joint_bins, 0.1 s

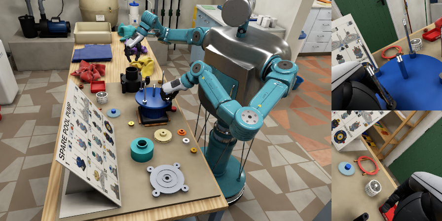R joints 19 71 19 130 70 -93 32, 427 -389 214, -1 0 -100, 100 0 -1, 10, tips 15 29 124, 16 65 125, 6 43 74. L joints 82 20 -75 124 46 -81 84, 419 -62 151, -11 -32 -94, -94 34 0, 5, tips 16 -33 124, 16 -60 125, 6 -45 63. Torso joints 244. Base. Camera 954 649 735, -48 -65 -59, -83 55 7

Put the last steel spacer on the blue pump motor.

128 128 128 128 128 128 128 26 128 128 128 128 128 128 128 128 128 128 128 128 128 128 128 128 0 128 128 128 128 128 128 128 128 128 128 128 128 128
